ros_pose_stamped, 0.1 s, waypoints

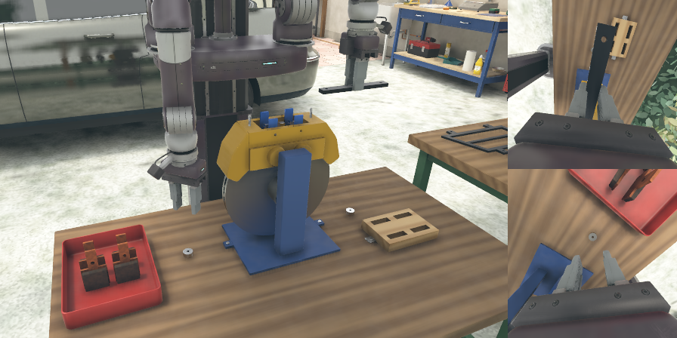R 376 -239 853, 0 0 -100, -68 -73 0, 40. L 360 215 1108, 1 1 -100, 100 0 1, 23. Base. Camera 1196 -398 1377, -82 33 -46, 37 93 1
right_pose: {position: {x: 0.3757, y: -0.2391, z: 0.8525}, orientation: {x: -0.931, y: 0.365, z: 0.002, w: 0.002}}
right_gripper: {position: 0.0400}
left_pose: {position: {x: 0.3601, y: 0.2145, z: 1.1081}, orientation: {x: 0.706, y: 0.709, z: 0.007, w: 0.000}}
left_gripper: {position: 0.0231}
base: {forward: 0.0000, left: 0.0000, turn_left: 0.000}

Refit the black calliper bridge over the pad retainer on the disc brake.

right_pose: {position: {x: 0.3776, y: -0.2447, z: 0.8016}, orientation: {x: -0.928, y: 0.372, z: -0.003, w: 0.001}}
left_pose: {position: {x: 0.3643, y: 0.1562, z: 1.1130}, orientation: {x: 0.705, y: 0.709, z: 0.005, w: 0.001}}
left_gripper: {position: 0.0000}
base: {forward: 0.0000, left: -0.0001, turn_left: 0.000}
